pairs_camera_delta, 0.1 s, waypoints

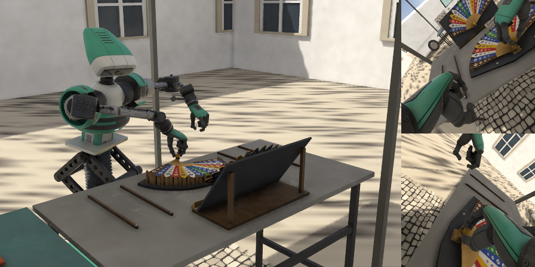R -109 93 2098, 1 96 28, 82 -17 55, 14, tips 15 32 124, 23 60 125, 6 63 125, -10 42 56, -22 42 51. L -12 -11 2311, 2 96 28, -65 -20 73, 17, tips 17 -24 107, 17 -69 108, 7 -43 74, -10 -40 66, -21 -39 60. Base. Camera 757, -1 -96 -28

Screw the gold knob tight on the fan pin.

R: position x=+0 y=+0 z=+1 rotation rx=+0.2 ry=+33.7 rz=+9.8 grip=-13 thumb thumb_x=+1 thumb_y=+14 thumb_z=-4 index index_x=-1 index_y=-5 index_z=-2 middle middle_x=-1 middle_y=-9 middle_z=-4 ring ring_x=+0 ring_y=+0 ring_z=+0 little little_x=+0 little_y=+0 little_z=+0 | L: position x=+0 y=+0 z=+0 index index_x=+0 index_y=+0 index_z=+0 middle middle_x=+0 middle_y=+0 middle_z=+0 little little_x=+0 little_y=+0 little_z=+0 | base forward=+0 left=+0 turn_left=+0.0
